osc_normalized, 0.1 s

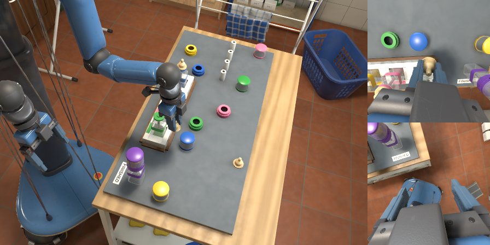R 375 -54 1081, 28 16 -95, 48 -88 0, 94. L 451 339 998, 15 6 -99, 36 -93 -1, 24. Base. Camera 985 -129 1950, -44 42 -80, 62 79 7

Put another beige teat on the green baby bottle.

[0.000, 0.000, 0.000, 0.000, 0.000, 0.000, -1.00, -0.123, -0.028, 0.054, 0.000, 0.000, 0.000, 0.59, 0.000, 0.000, 0.000]
